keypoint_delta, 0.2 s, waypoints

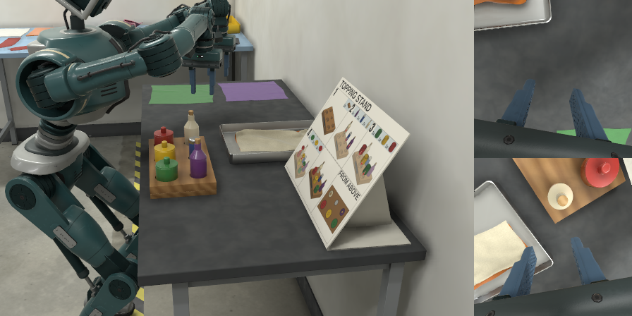R -99 458 1501, -1 100 1, -98 -1 17, 45. L -61 457 1701, 0 100 1, -98 -1 17, 45. Base. Camera 1448, 0 41 91, 100 -1 0

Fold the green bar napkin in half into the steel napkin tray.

R500500500 L500500500 B499505503
